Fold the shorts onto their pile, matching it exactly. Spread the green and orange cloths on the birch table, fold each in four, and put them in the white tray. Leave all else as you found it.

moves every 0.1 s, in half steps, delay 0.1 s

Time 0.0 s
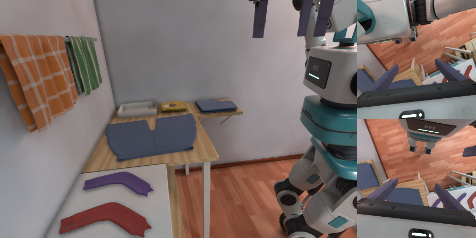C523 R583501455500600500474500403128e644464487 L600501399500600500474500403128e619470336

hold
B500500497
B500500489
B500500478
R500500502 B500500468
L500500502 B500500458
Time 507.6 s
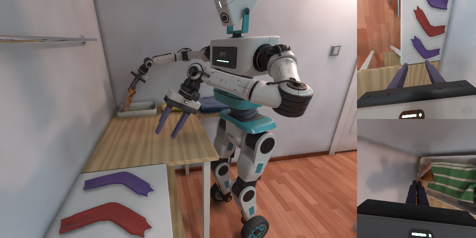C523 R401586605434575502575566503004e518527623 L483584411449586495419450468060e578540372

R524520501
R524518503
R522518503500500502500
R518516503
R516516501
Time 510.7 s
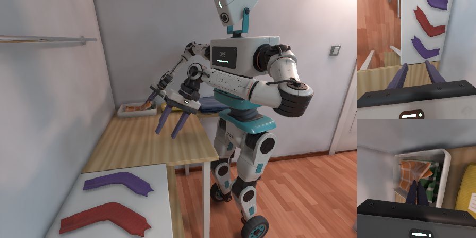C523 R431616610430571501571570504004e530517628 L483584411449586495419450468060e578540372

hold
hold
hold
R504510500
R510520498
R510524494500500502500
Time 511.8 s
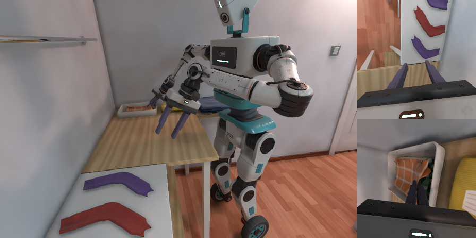C523 R433623607429570502570571504004e528520627 L483584411449586495419450468060e578540372

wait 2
R500500500500500500510
R498498500500500500520
R496496500
R494494500500500500513
R496492500500500498500
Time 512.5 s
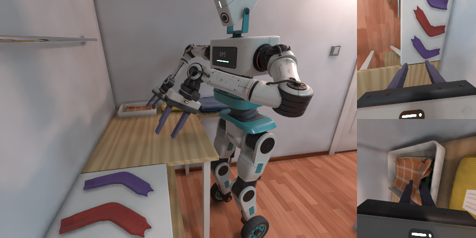C523 R433623607429570502570571504024e528521627 L483584411449586495420450468060e578540372

R500490500
R508488502500500498500
R512488501500500496500
R516488503500500494500
R520486503500500492500
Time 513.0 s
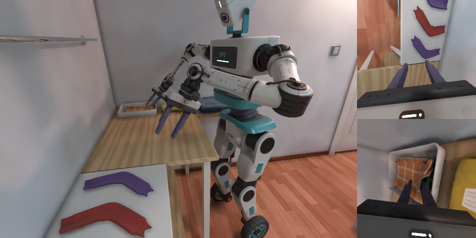C523 R434620607431572502572569504030e529518628 L483584411449586495420450468060e578540372

R522480501502500492500
R522478501502500492500
R520474503500500492500
R516466503500500490506e518472501
R510456504499500488500e514464497
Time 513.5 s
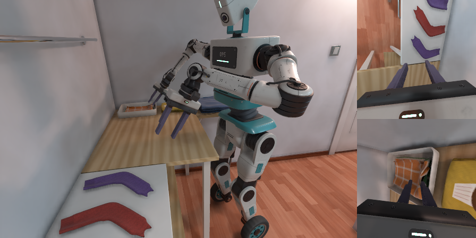C523 R440614608436577502577564504030e533511628 L483584411449586495420450468060e578540372

R504446502501500488512
R500440500501500486500
R496440498499500486500
R496462498
R498488498
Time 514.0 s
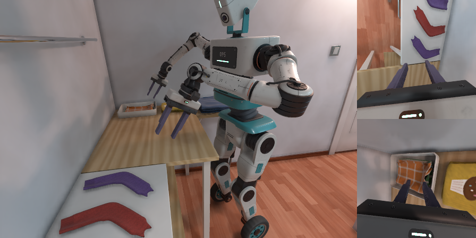C523 R441599608446584503584554504042e536500627 L483584411449586495420450468060e578540372

hold
hold
R488508501500500494497
R476516499501500488500
R472522499501500484500
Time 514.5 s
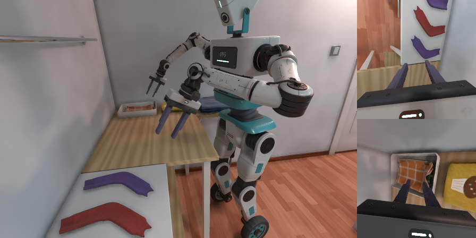C523 R439599608449586503586551504042e535501627 L483584411449586495420450468060e578540372

R472526499501500484500
R476530501501500484500
R482534503501500482497
R488538503501500482500
R492540502501500482497
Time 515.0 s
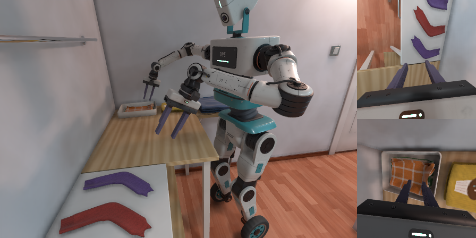C523 R432607608465594503594535505036e525517626 L483584411449586495420450468060e578540372

R496544504501500482500
R500548506501500482497
R508546506501500486500
R516540505502500490497
R520534505502500492500
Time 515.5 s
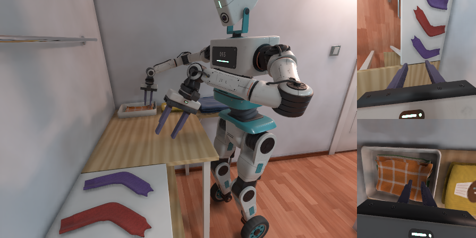C523 R433619609481598503598519505027e518534622 L483584411449586495419450468060e578540372

R522532505502502494497
R520530507502502494500
R514524505500500496497
R508512502
R502504502
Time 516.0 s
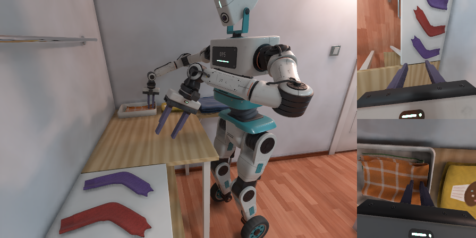C523 R438627611486599504599514505021e517536621 L483584411449586495419450468060e578540372

hold
R500500500500500500497
hold
hold
R500500500502500500497
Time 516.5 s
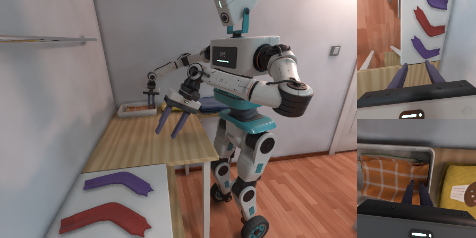C523 R438627611486599504599514505018e517536621 L483584411449586495420450468060e578540372

hold
R500500498500500500496
R500494500
R500488500
R498478500500500502500
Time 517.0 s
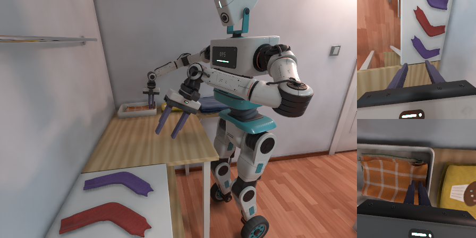C523 R438626611486599505599514505011e517536621 L483584411449586495419450468060e578540372

R498468500500500504497
R500456500498500506500
R502448500498500508500
R502442500498500510500
R500440500499500512497
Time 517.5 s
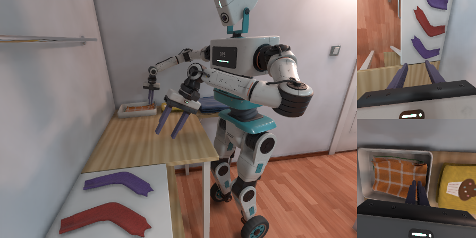C523 R438615611480598504598520505006e521528624 L483584411449586495420450468060e578540372

R500444500499500514500
R500450500499500512500
R500470500500500506500
R498490500500500502500
hold
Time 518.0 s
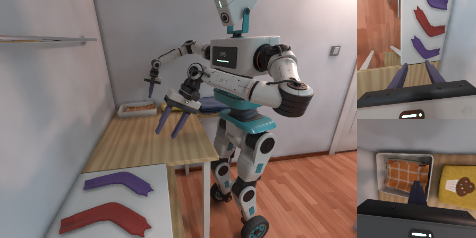C523 R438603611471596504596529505000e526514626 L483584411449586495420450468060e578540372

hold
R509482486498496502507
R517464469496492504509
R520456463494492506500
R522460457494492506513
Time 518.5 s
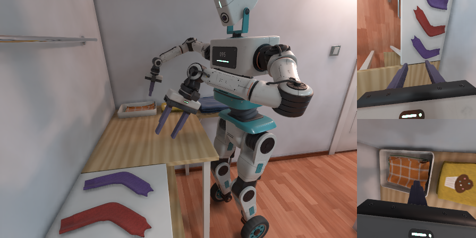C523 R440598607468595501595532508000e528509627 L483584411449586495420450468060e578540372

R516466451494492506500
R511476445494492504504
R507484442494492504500
R507488436494492502504
R507488432496490502500
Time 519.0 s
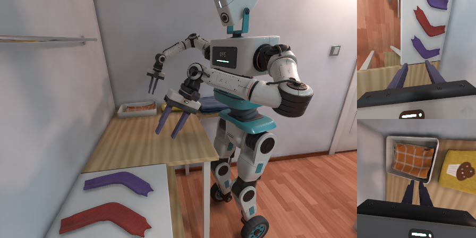C523 R444590592463593494592537513021e533502626 L483584411449586495419450468060e578540372

R507490430496490502505
R505490426496492502500
R506490422494492502504
R506492420494492504500
R506492418496492504504
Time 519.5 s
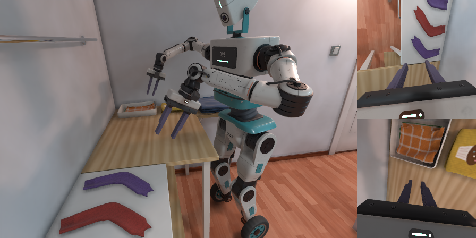C523 R446587571462592487590540519030e529508627 L483584411449586495419450468060e578540372

R506494416496492502500
R504494414494492502505
R504494412494490504500
R504494410496490504504e450588464
R504496410496492502500
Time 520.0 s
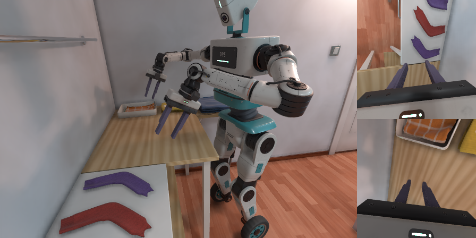C523 R448585547460590480586544525043e519528623 L483584411449586495419450468060e578540372

R502496410496492502504
R500496412496492504500
R500496414496492504504
R500498414496494502500
R500498416496494502505
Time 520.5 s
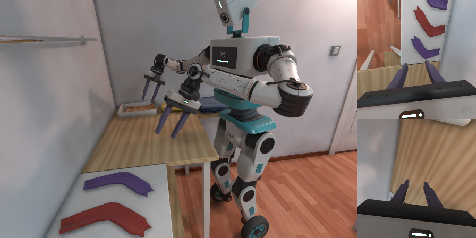C523 R448584522460588474583547529051e505548607 L483584411449586495420450468060e578540372

R498498422496494502500
R499500426496494502504
R499500430496494502500
R497500440498494502500
R498498464498496502500
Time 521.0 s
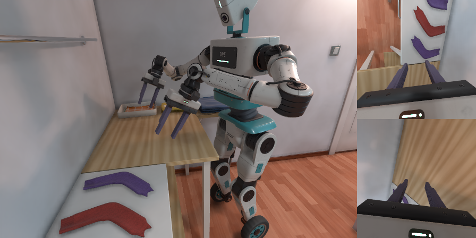C523 R448584501460586469581549533060e495556590 L483584411449586495420450468060e578540372

hold
hold
hold
B499500500
B492500500
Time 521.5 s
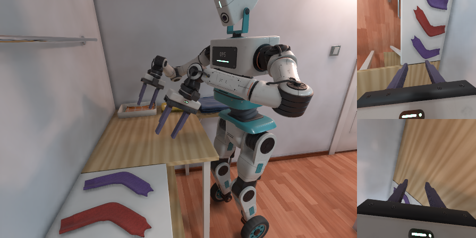C523 R448584499460586468580550533060e494556586 L483584411449586495419450468060e578540372

R500500500 B479500500
B465500500
B453500500
B446500500
B443500500
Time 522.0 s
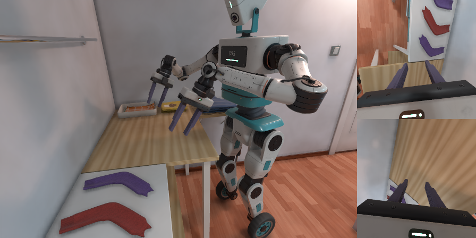C523 R464584505460586468580550533060e507556592 L499584417449586495419450468060e591540377

B444500500
B448500501
B457500501
B469500500
B483500500
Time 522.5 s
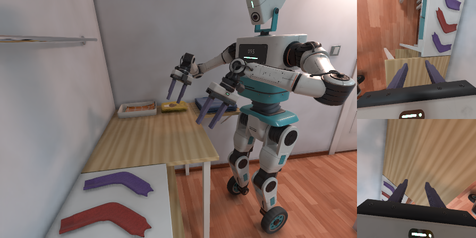C523 R491584516459586468580550533060e534556603 L526584428449586495420450468060e619540388

hold
hold
hold
hold
hold
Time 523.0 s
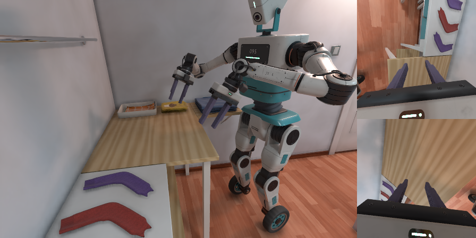C523 R492584516460586468580550533060e538556604 L527584429449586495420450468060e623540390

hold
hold
hold
hold
hold
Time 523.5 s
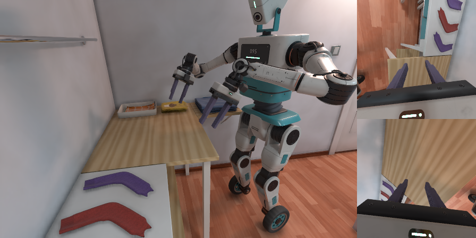C523 R492584517460586468580550533060e538556604 L528584429449586495420450468060e623540390

hold
hold
hold
hold
hold
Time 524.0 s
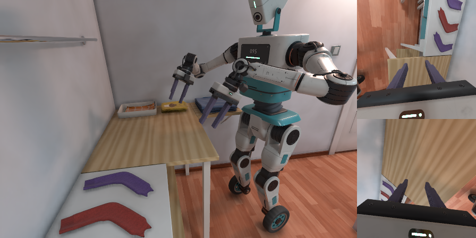C523 R492584517460586468580550533060e538556604 L528584429449586495420450468060e623540390

done
